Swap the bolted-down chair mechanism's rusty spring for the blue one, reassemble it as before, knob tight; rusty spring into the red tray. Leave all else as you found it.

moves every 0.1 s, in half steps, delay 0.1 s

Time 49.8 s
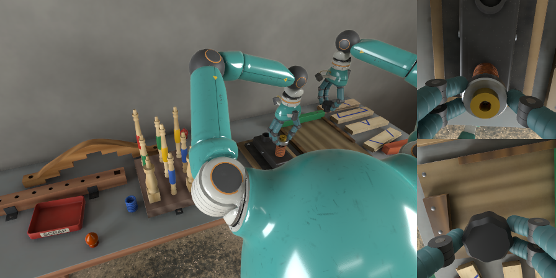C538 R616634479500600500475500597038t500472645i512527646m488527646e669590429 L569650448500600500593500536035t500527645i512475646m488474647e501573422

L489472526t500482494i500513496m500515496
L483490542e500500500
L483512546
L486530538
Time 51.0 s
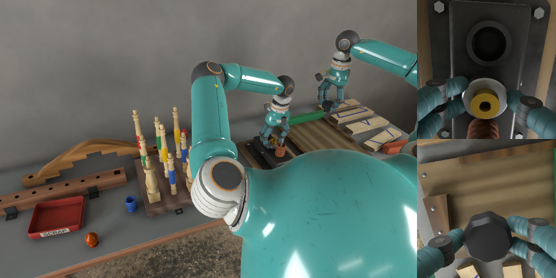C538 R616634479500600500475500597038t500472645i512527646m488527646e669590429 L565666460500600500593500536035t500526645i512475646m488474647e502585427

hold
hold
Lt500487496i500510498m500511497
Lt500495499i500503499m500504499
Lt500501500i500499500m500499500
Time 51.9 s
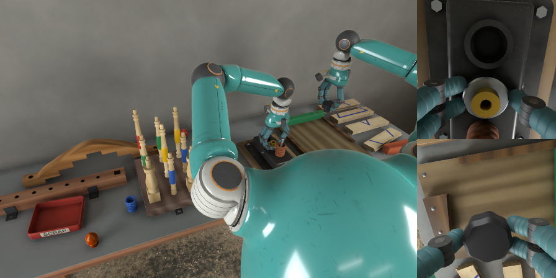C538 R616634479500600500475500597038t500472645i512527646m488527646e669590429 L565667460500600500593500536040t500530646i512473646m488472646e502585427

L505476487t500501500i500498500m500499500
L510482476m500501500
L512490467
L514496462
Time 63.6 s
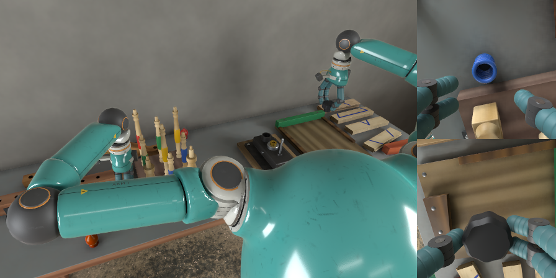C538 R616633479500600500475500597038t500472645i512526646m488527646e669590429 L442659397500600500491500600053t500535646i512465647m488466647e432597324

hold
hold
L498512501
L494526500
L491540499
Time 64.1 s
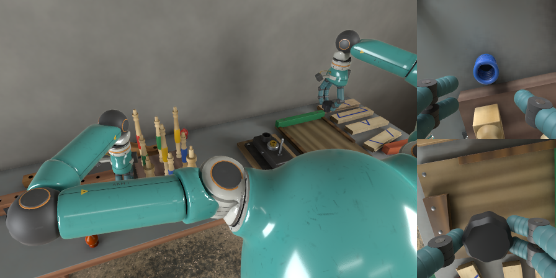C538 R616634479500600500475500597038t500472645i512526646m488527646e669590429 L442660397500600500491500600053t500535646i512465647m488466647e432597323

L491552499t500497500i500504500m500503500
L496556500t500495499i500504499m500504499e497502508
L498550501t500497500i500503500m500503500
L500538500t500495500i500505500m500505500
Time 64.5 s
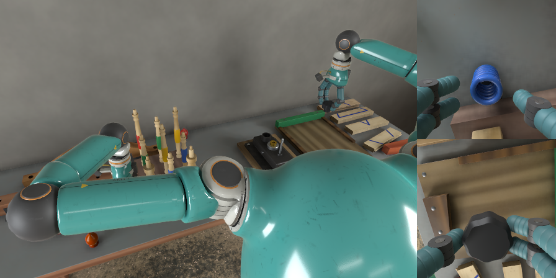C538 R616634479500600500475500597038t500472645i512526646m488527646e669590429 L440672397500600500491500600047t500532645i512468646m488468646e431596326

L500524500t500496500
L500512500t500495500i500505500m500505500
L500504500500498500500t500495500i500505500m500505500
Lt500496500i500505500m500505500
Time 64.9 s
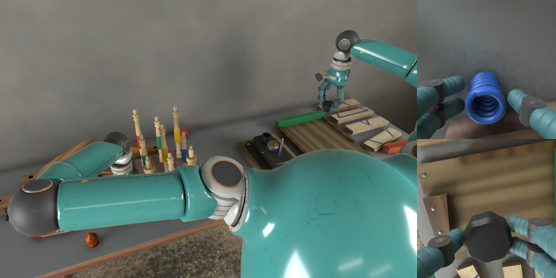C538 R616634479500600500475500597038t500472645i512526646m488527646e669590429 L440677397500600500491500600039t500528645i512472647m488472647e431595327

Lt500496500i500505500m500505500
Lt500496500i500505500m500505500
Lt500495500i500505500m500505500
Lt500499500i500501500m500501500
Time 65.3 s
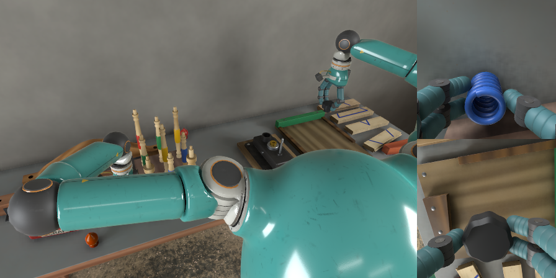C538 R616634479500600500475500597038t500472645i512526646m488527646e669590429 L440677397500600500490500599029t500524646i512478647m488477647e431595327

Lt500493498i500505498m500505498
Lt500487495i500510496m500510496
Lt500482493i500513495m500514495
Li500512496
Lm500514496
Lt500489496i500508498m500510497
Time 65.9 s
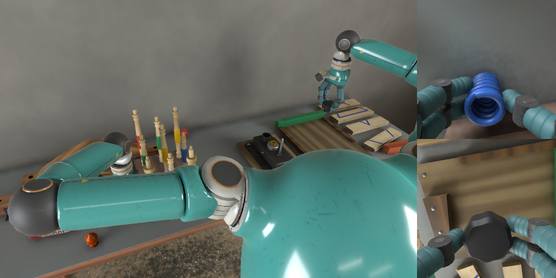C538 R616634479500600500475500597038t500472645i512526646m488527646e669590429 L440677397500600500490500599026t500522645i512480646m488478646e431595327

L500496500
L500484500
L500468500
L500440500e504508483
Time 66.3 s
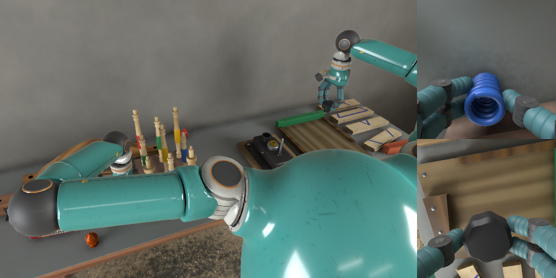C538 R616634479500600500475500597038t500472645i512526646m488527646e669590429 L440675397500600500490500599027t500522645i512480646m488478646e432595326

L499416503t500488496m500511497e503512481
L496404510500504500500t500486495i500510497m500512496
L490400524500508500500t500484495i500511497m500513496
L484398544498512501500t500483494m500514496
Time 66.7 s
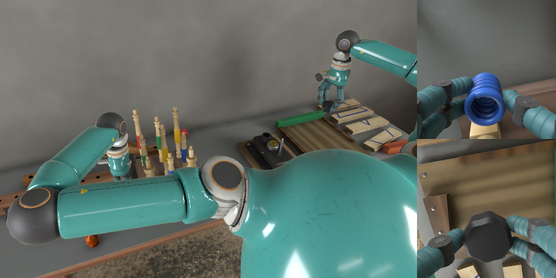C538 R616634479500600500475500597038t500472645i512526646m488527646e669590429 L440659398500600500491500600027t500522645i512480646m488478646e432597324

L479398559498518501500
L478398566500522500500t500484494i500512496
L476398567500522500500
L476396567500520500500
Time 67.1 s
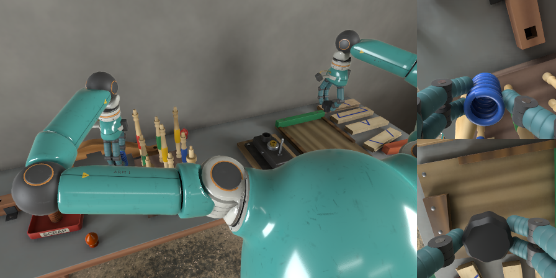C538 R616634479500600500475500597038t500472645i512526646m488527646e669590429 L435636410500600500504500600026t500522645i512480646m488478647e430591337

L476398567500520500500
L478400566501522502500
L485406563501520502500e520460585
L512426560501520502500e527456573
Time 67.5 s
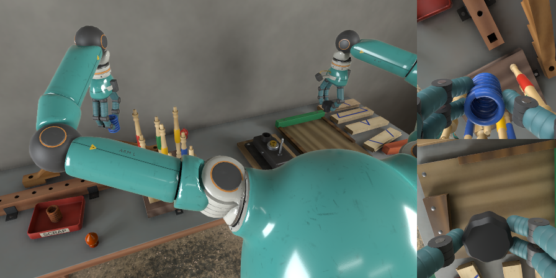C538 R616634479500600500475500597038t500472645i512526646m488527646e669590429 L430611426501600500522500597026t500522645i512480646m488478647e432582361

L543446556501520502500e527458560
L577472550501520502500e525468548
L604490545500522500500e524476542
L614500543500522500500e525480544
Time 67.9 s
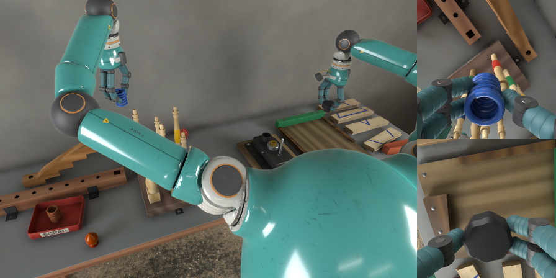C538 R616633479500600500475500597038t500472645i512526646m488527646e669590429 L439601437500600500535500594026t500522645i512480646m488478647e437575370

L617500542500520500500e529478549
L615500543500520500500e535478553
L615500543500520500500e541478557
L615498543502520499500e546478559
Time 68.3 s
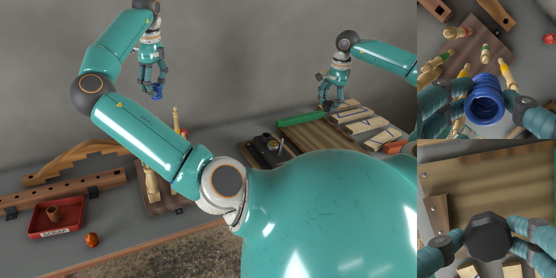C538 R616634479500600500475500597038t500472645i512526646m488527646e669590429 L468601448499600499552501585026t500522645i512480646m488478647e446569384

L615500543502522499500e553480560
L616504538499522498500e558484560
L617510531499522498500e558488556
L613524516502520499500e550492546
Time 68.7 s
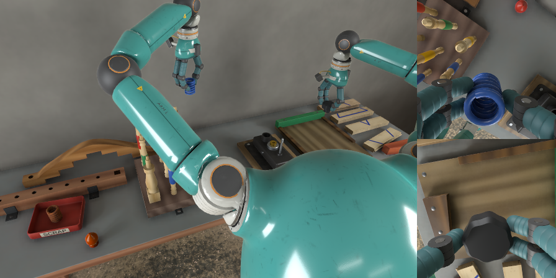C538 R616634479500600500475500597038t500472645i512526646m488527646e669590429 L494602457500600499565501576026t500522645i512480646m488478647e459565398

L610538499502520499500e541498537
L610546488500522500500e538502534
L610552484500522500500e541504535
L610552482499520498500e546506537
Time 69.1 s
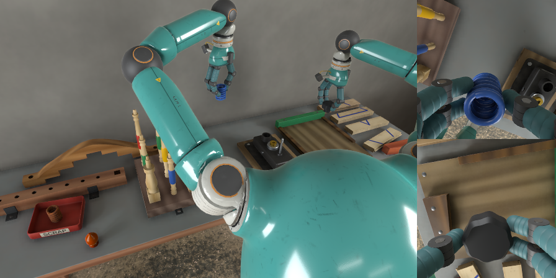C538 R616634479500600500475500597038t500472645i512526646m488527646e669590429 L516609457499600500575501566026t500522645i512480646m488478647e466565404

L610554482499520498500e552508537
L610552482500522500500
L610552482500522500500
L610552482501520497500
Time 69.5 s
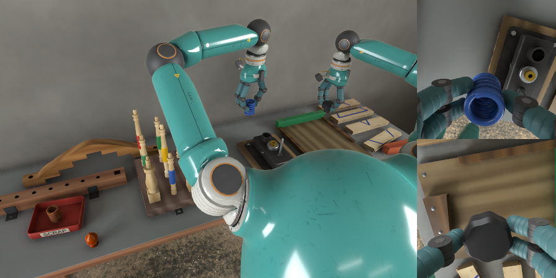C538 R616634479500600500475500597038t500472645i512526646m488527646e669590429 L543622452499600500586501551026t500522645i512480646m488478647e482567415

L608554483501520497500
L591554485500518500500
L571552488500514500500m500515495e559518521
L539540495e531512511
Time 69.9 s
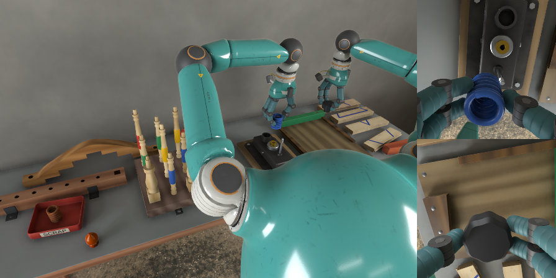C538 R616634479500600500475500597038t500472645i512526646m488527646e669590429 L565635449499600500593501538026t500522645i512480646m488478647e498572421

L516528497501504497500e511510506
L504514498
hold
hold
